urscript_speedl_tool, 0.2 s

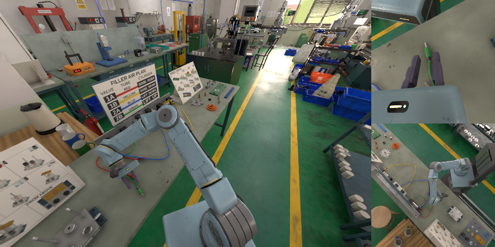R -251 584 235, 54 61 -58, -73 1 -68, 26. Camera 641, 0 66 75, 100 0 0

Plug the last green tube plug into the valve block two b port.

speedl(in_tool([-0.010, -0.019, 0.061, 0.24, 0.00, -0.18]), a=5)
rq_move(164)
